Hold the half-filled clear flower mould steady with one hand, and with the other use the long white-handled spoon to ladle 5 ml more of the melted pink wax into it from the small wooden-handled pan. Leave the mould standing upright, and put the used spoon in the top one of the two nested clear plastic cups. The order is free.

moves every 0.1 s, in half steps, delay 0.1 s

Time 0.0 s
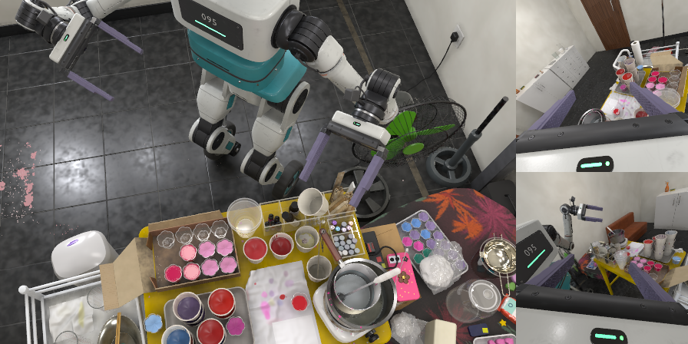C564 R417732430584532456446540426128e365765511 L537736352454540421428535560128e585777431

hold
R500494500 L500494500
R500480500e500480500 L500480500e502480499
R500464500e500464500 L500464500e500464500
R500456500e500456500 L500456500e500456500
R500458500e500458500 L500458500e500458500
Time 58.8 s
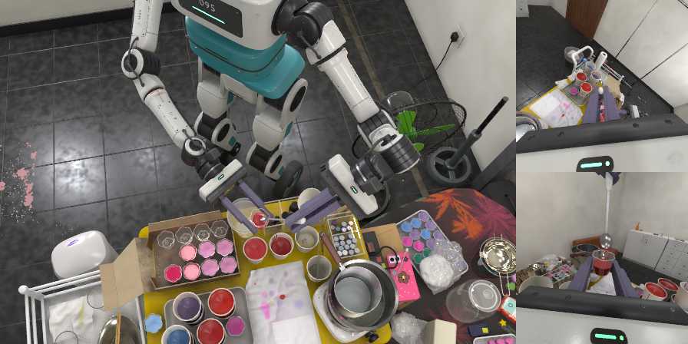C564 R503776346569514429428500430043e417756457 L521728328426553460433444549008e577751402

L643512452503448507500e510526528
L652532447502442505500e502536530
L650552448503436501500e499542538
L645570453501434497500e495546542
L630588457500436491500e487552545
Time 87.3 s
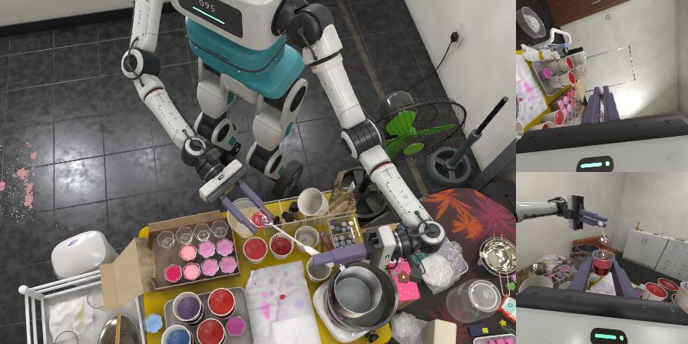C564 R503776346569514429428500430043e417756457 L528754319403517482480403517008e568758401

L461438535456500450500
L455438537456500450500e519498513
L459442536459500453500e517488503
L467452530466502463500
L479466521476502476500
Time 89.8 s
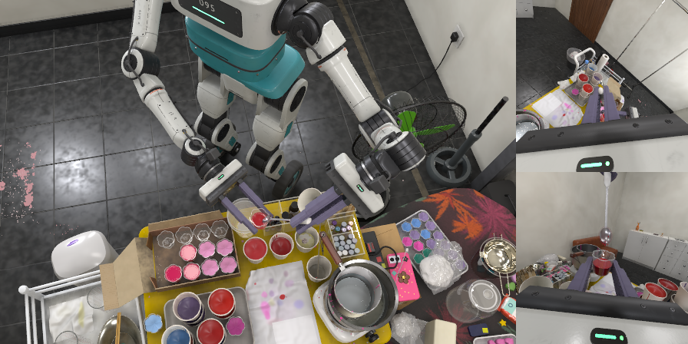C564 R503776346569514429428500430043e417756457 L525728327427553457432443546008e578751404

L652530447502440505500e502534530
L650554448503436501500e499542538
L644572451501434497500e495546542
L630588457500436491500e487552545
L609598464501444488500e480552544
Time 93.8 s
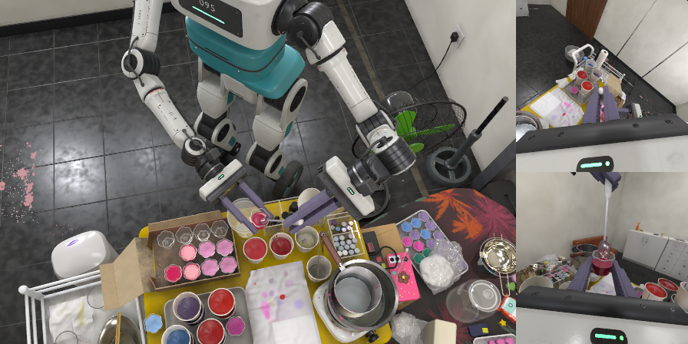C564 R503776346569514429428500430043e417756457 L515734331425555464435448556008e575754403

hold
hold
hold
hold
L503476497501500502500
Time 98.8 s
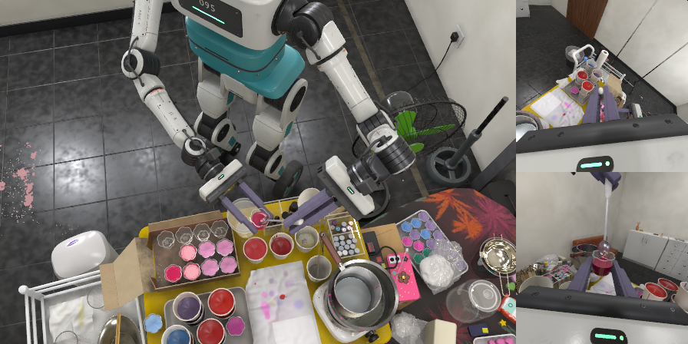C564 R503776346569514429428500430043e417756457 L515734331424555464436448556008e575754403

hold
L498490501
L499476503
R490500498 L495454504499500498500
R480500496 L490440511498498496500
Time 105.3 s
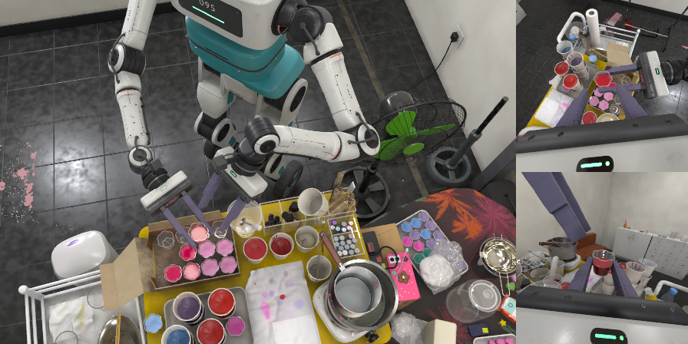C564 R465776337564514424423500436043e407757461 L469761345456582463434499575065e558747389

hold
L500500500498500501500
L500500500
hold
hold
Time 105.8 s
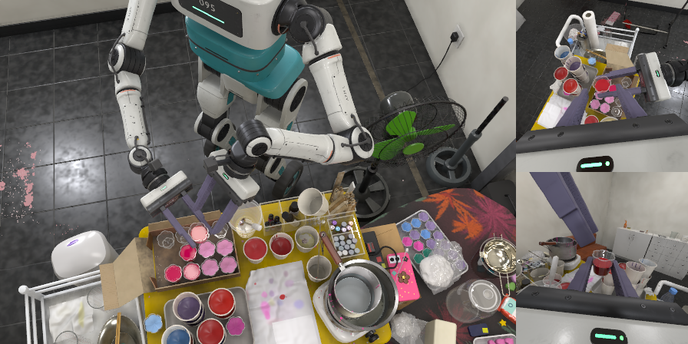C564 R465776337564514424423500436043e407757461 L468762344456582463436501576065e557748388

hold
L496508495
L490518491
L484530488
L480536485
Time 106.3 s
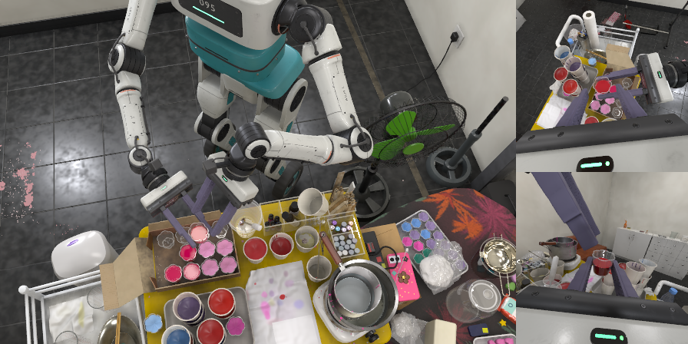C564 R465776337564514424423500436043e407757461 L466764343456582463436501576065e556749389

L479540483
L481538482
L484530488
L489520490
L493512494
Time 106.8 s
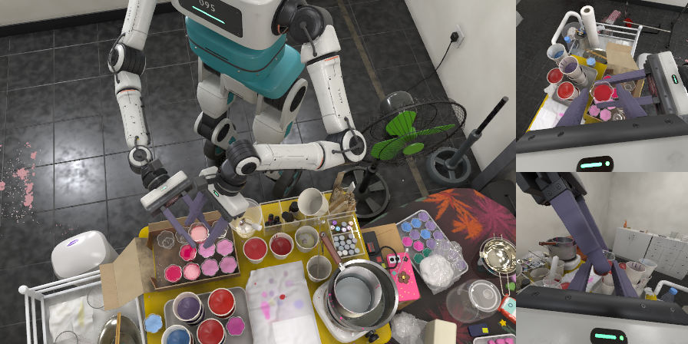C564 R465776337564514424423500436043e407757461 L461774339456582463436501576065e553752389

L497504499
hold
hold
L500500500500500500497
L500500500500500500496
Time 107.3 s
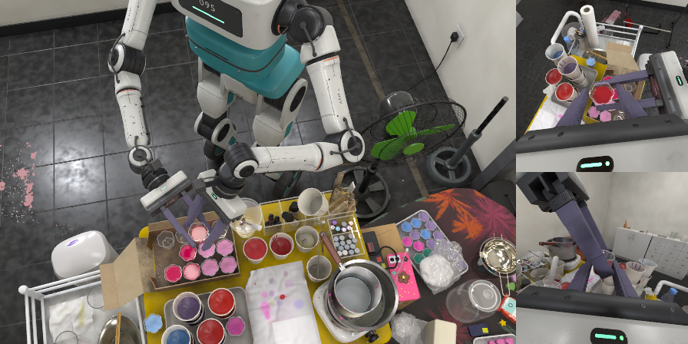C564 R465776337564514424423500436043e407757461 L461775338456582463436501576065e553753389

hold
hold
L500500500500500500497
hold
L500500500500500500497
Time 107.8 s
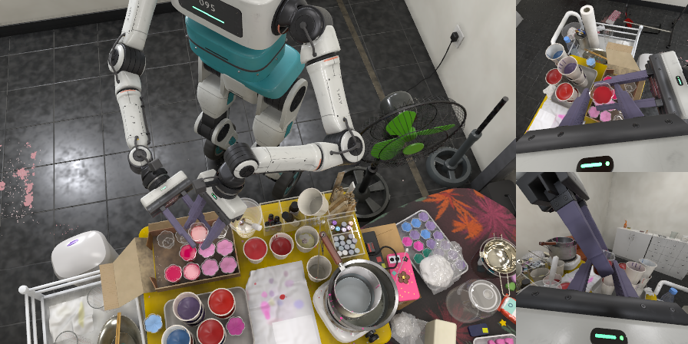C564 R465776337564514424423500436043e407757461 L461775338456582463436501576058e553753389

hold
L500500500500500500497
hold
L500500500500500500497
hold
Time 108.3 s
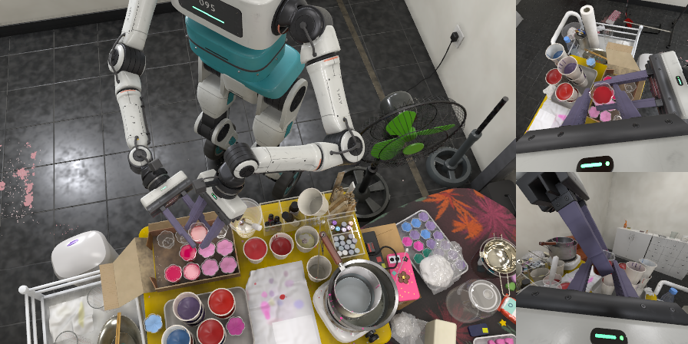C564 R465776337564514424423500436043e407757461 L461775338456582463436501576051e553753389

hold
hold
R500500500500500500520
hold
hold
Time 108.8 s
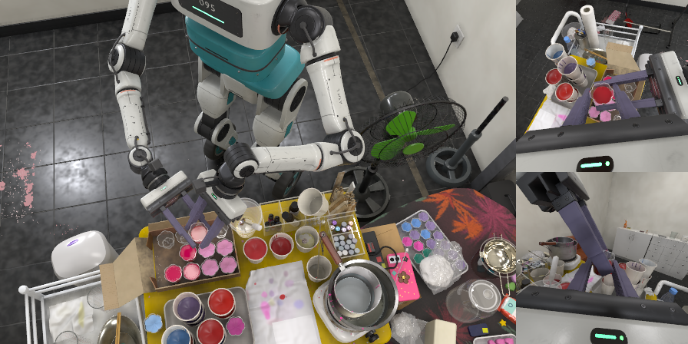C564 R465776337564514424423500436043e407757461 L461775338456582463436501576051e553753389

hold
hold
L500500500500500500497
L500500500500500500496
L500500500500500500508
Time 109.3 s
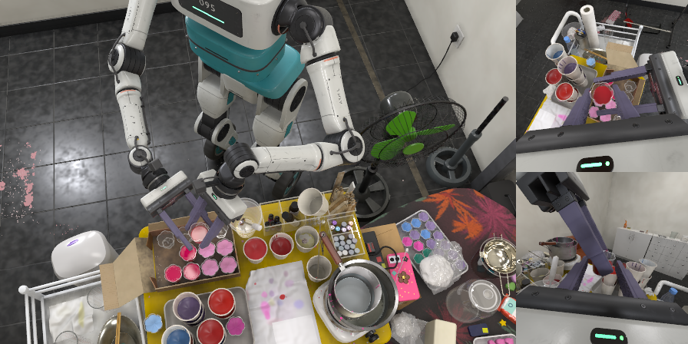C564 R465776337564514424423500436064e407757461 L461775338456582463436501576050e553753389

hold
hold
R495498504
R490496511 L500498500500500500508
R478492525
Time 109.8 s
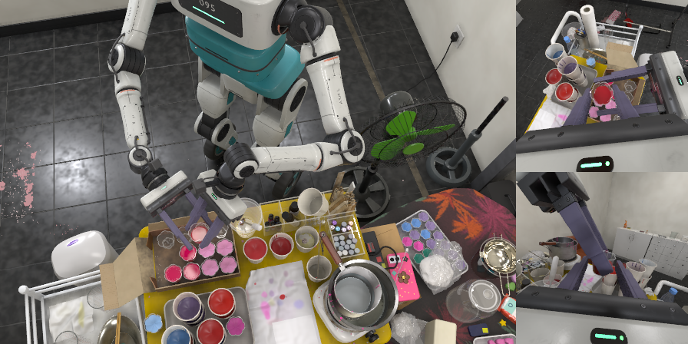C564 R464776338564514424423500436064e405757462 L461775338456582463436501576049e553753389

R465488540
R456486553
R452482559
R453482561
R455484557
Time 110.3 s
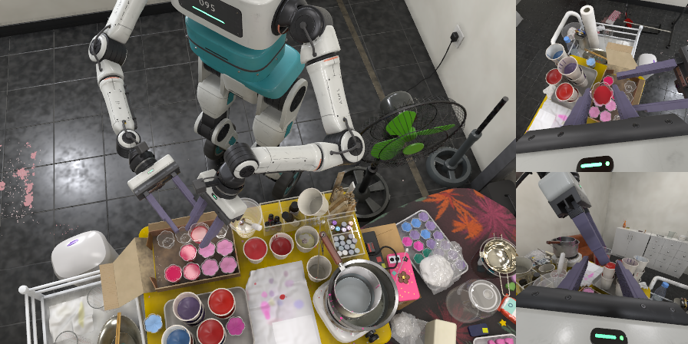C564 R452772352563514424423500436064e386757475 L461775338456582463436500576048e553752389

R463486545
R476490528
R487494515
hold
hold
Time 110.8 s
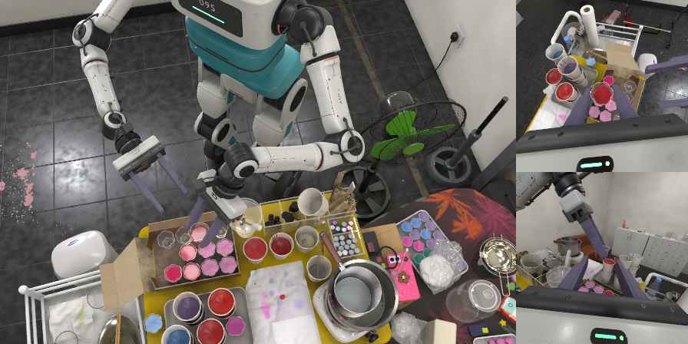C564 R446770359564514424423500436064e379756482 L461775338456582463436501576048e553752389

hold
R500500500 L507500497500496500500
L512502492500490500500
L517502488500484500500
L522502486500482500500
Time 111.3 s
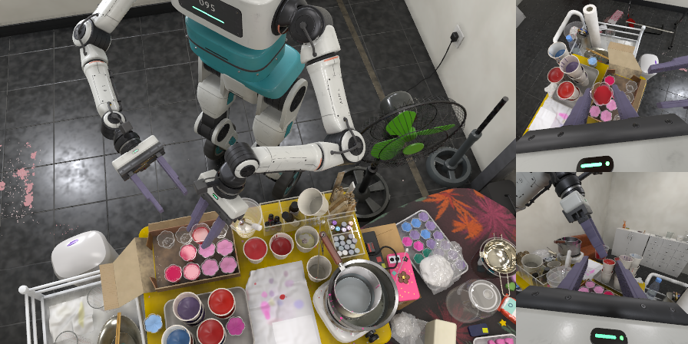C564 R446770359564514424423500436064e379756482 L463775337459582460430500572048e553753390

L531502482500476500500
L540504476502468499500
L542504472502464499500
L542502472500464500500
L545502473500464500500
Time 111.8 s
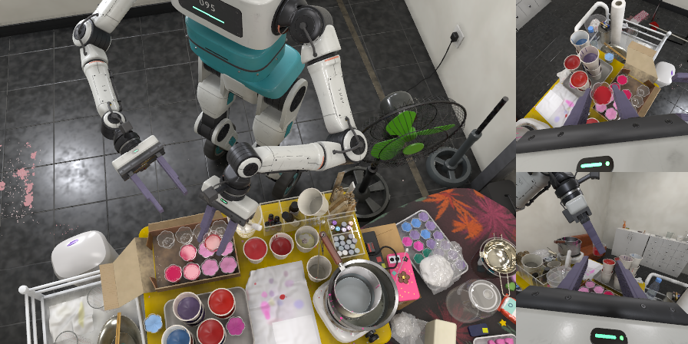C564 R446770359564514424423500436064e379756482 L472776331471582451414500551048e555753390

L545504473500464500500
L545504473502464499500
L544504476502464499500
L544502476500462500500e504480489
L544502476499462498500e511466484
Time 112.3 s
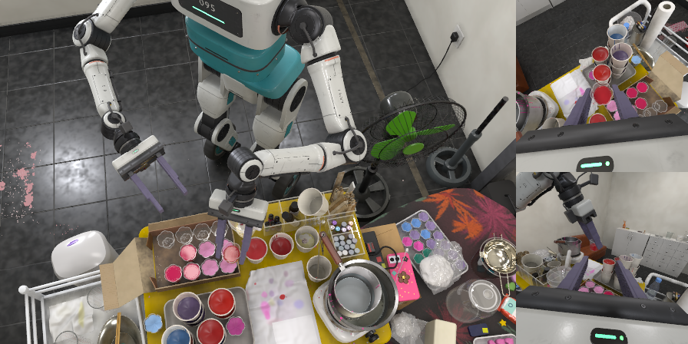C564 R446770359564514424423500436064e379756482 L486777323491583444401499515048e555751389

L544504476502464499500e510464483
L545504478502464499500e509466485
L545506478500464500500e505468487
L545508478500464500500e501470488
L543510479502466499500e498478490
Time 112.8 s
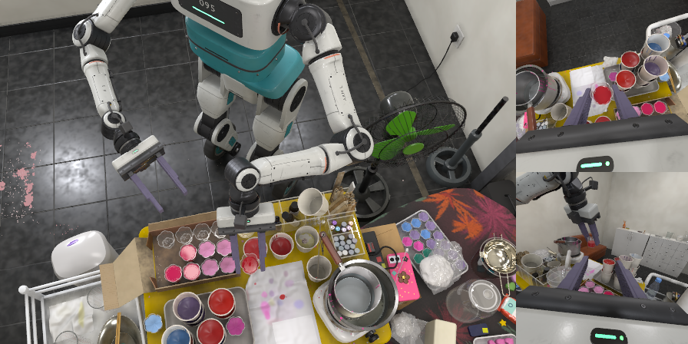C564 R446770359564514424423500436064e379756482 L497778317510583445402500483048e556742385

L544512480500464500500e496482491
L544518480500464500500e494484492
L542522481500464500500e492486493
L541528484501464502500e488490492
L541534484503464501500e489490494
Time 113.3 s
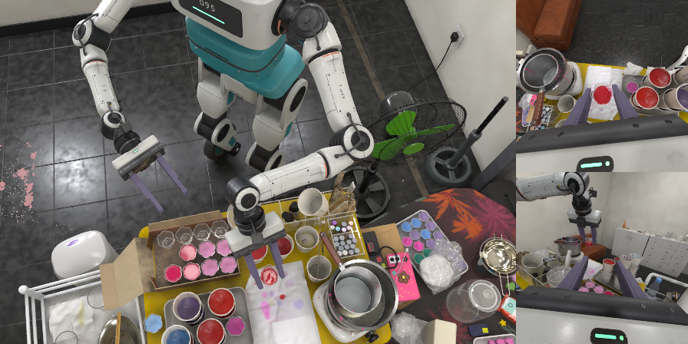C564 R446770359564514424423500436064e379756482 L509783312528583452414500450048e554738383

L541542484503466501500e485498496
L540550486500464500500
L541562488500464500500
L539570489500466500500
L537576490501468502500
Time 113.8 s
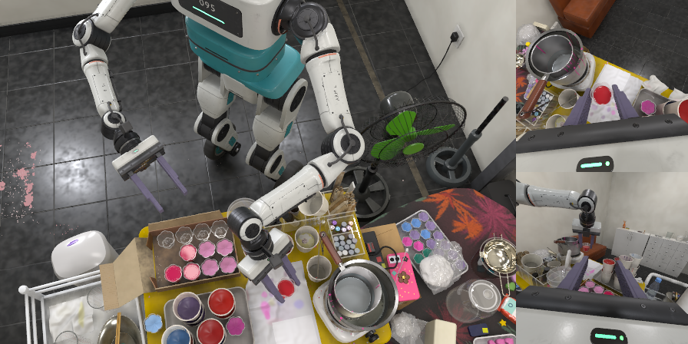C564 R446770359564514424423500436064e379756482 L521798308542584466436501423048e547741382

L533580492501472502500
L525580493498480501500
L516576497498488501500
L510572498e477514504
L505564498e479510503
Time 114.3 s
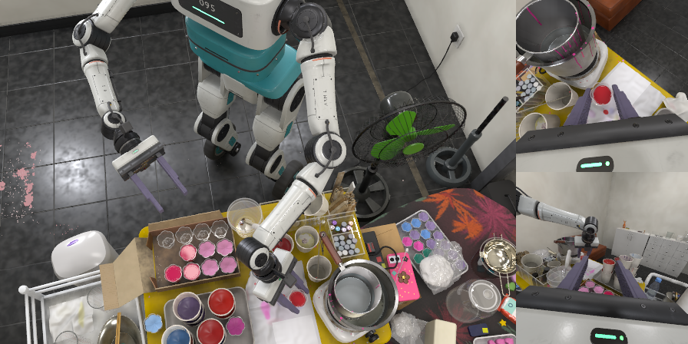C564 R446770359564514424423500436064e379756482 L529821306547585476454501411048e538746383

L502548499
L500534500
L500522500
L500516500
hold
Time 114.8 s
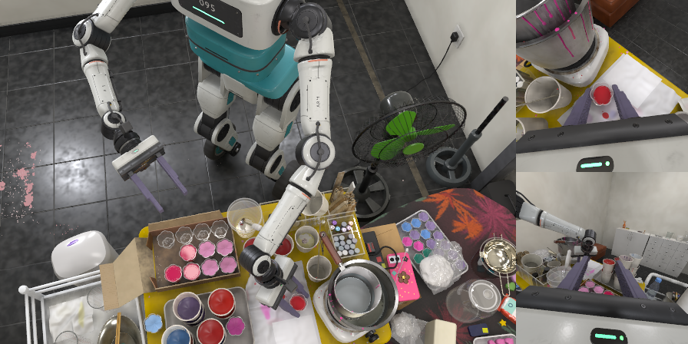C564 R446770359564514424423500436064e379756482 L529830306547585475453500412048e534749384

hold
L500502500
hold
hold
hold
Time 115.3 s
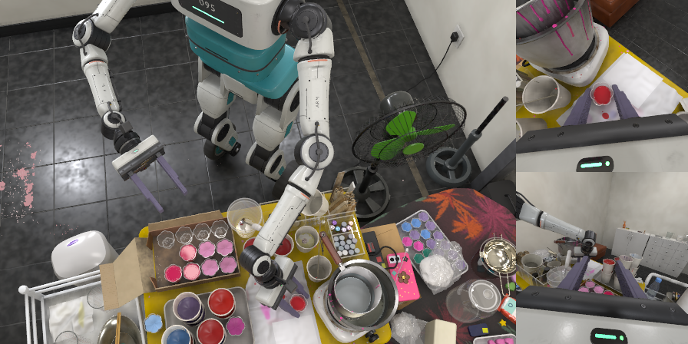C564 R446770359564514424423500436064e379756482 L529831306547585475453500412048e534749384

hold
hold
hold
hold
hold
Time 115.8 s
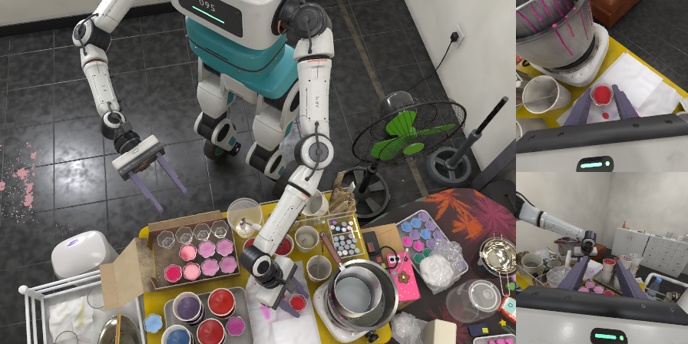C564 R446770359564514424423500436064e379756482 L529831306547585475453500412048e534749384

hold
hold
hold
hold
hold
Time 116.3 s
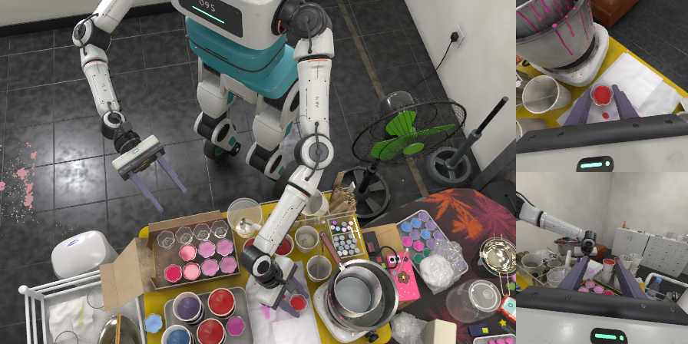C564 R446770359564514424423500436064e379756482 L529831306547585475453500412048e534749384

hold
hold
hold
hold
L500502500500500500514
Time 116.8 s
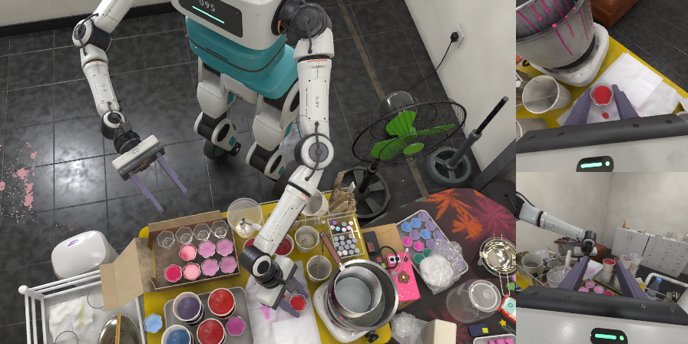C564 R446770359564514424423500436064e379756482 L529831306547585475453500412048e534749384

hold
hold
hold
hold
hold
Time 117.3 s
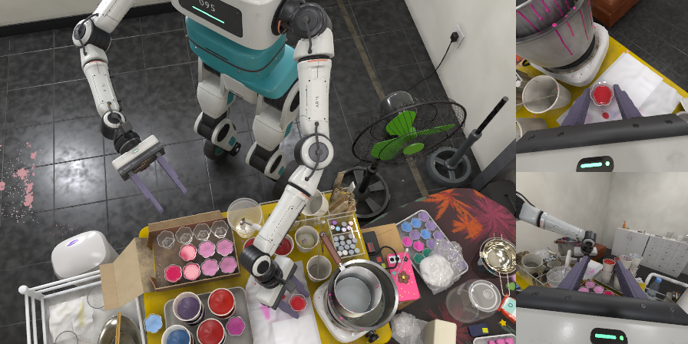C564 R446770359564514424423500436064e379756482 L529831306547585475453500412062e533749384

hold
hold
hold
hold
L500498500
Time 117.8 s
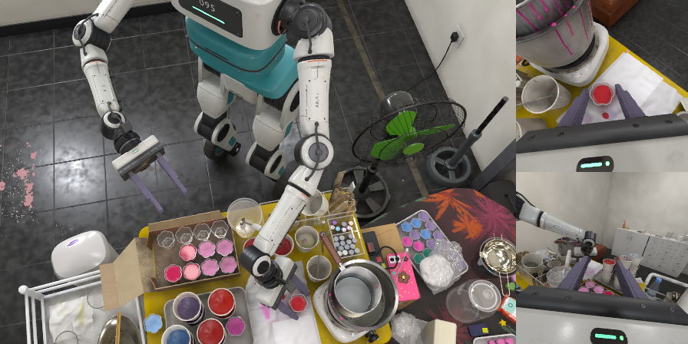C564 R446770359564514424423500436064e379756482 L529831306547585475453500412062e533749384

L498490501
L498478501
L496458502
L493440503
L487426506500502500500
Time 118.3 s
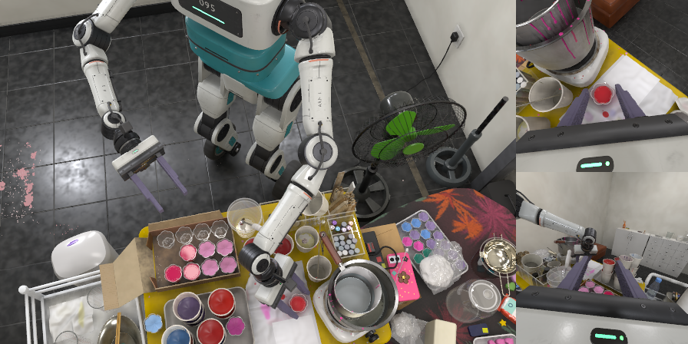C564 R446770359564514424423500436064e379756482 L528824306547585475453500412062e538746383

L484414507502506499504
L483406510502508499500
L480402509500508500506
L480400509500508500500
L480400509502508499500e512454488
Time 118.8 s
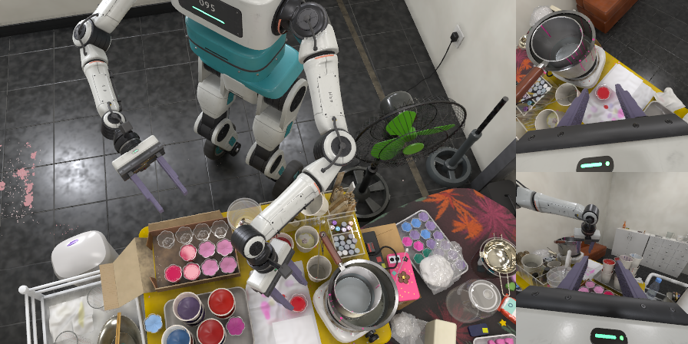C564 R446770359564514424423500436064e379756482 L523799309545585471447499415068e547737381

L482412508502508499500e508452488
L484426507502506499500e503460492
L489446505502504499500e503472497
L493468503e501480497
L496486502500502500500e501488497
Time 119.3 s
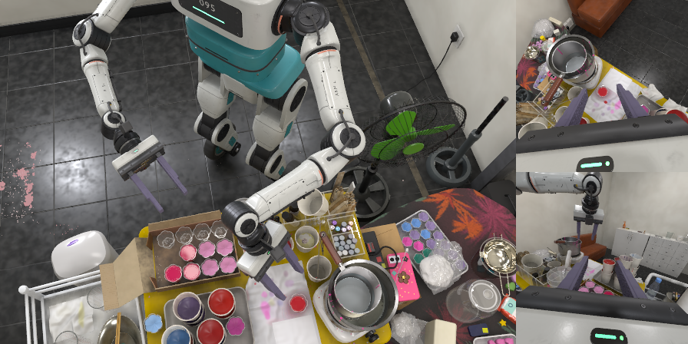C564 R446770359564514424423500436064e379756482 L519778311543585469442500419068e548728379

hold
L500500500
hold
hold
hold
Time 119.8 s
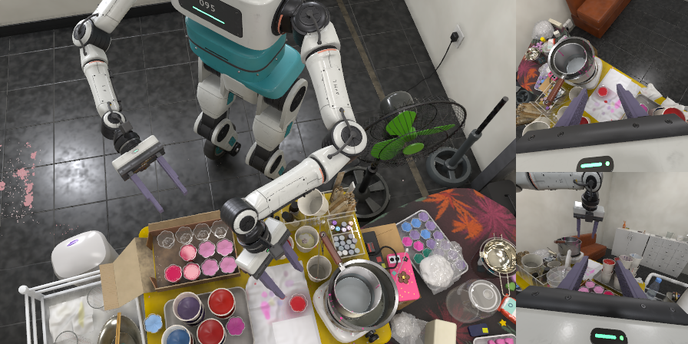C564 R446770359564514424423500436064e379756482 L519777311543585469441500419068e548727379

hold
hold
hold
hold
hold
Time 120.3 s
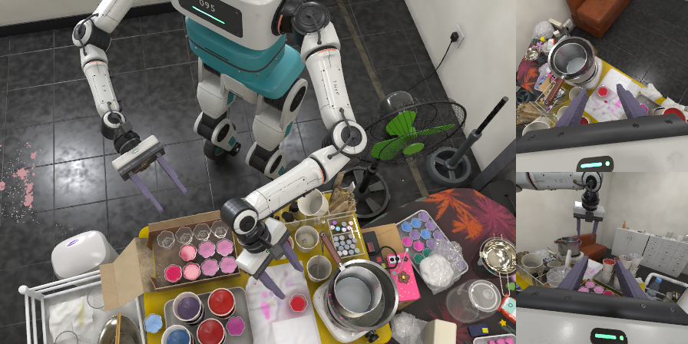C564 R446770359564514424423500436064e379756482 L519777311543585469441500419068e548727379

hold
hold
hold
hold
hold
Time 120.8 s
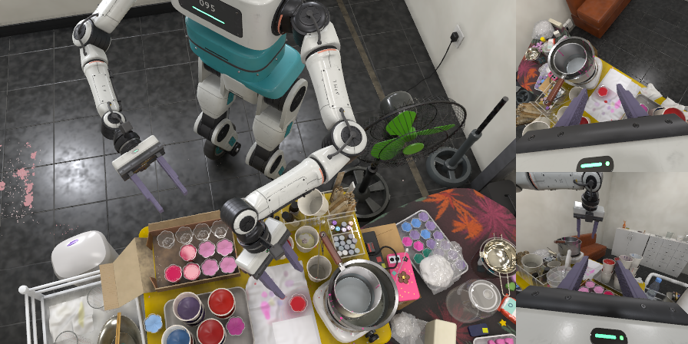C564 R446770359564514424423500436064e379756482 L519777311543585469441500419068e548727379

hold
hold
hold
hold
hold
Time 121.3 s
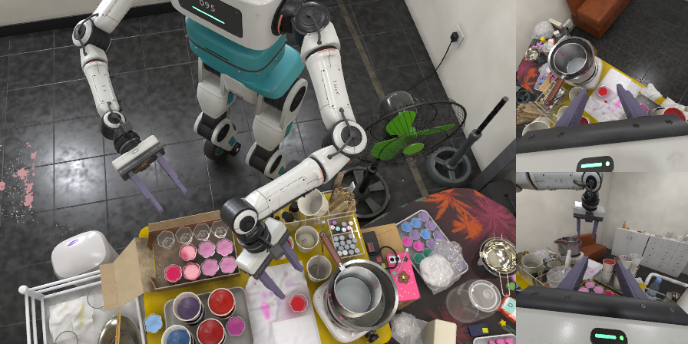C564 R446770359564514424423500436064e379756482 L519777311543585469441500419068e548727379

done
